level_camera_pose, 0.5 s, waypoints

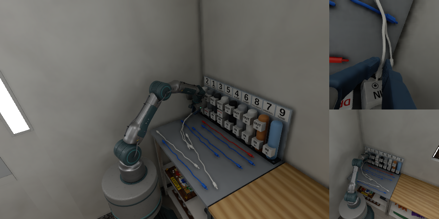R 141 800 1376, -14 90 41, -39 -43 81, 12. Base. Camera 867, -6 48 88, 99 13 0
R535700594486590541461457581012 B500500500

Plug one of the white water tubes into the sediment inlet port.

R541700597485590542462456581010
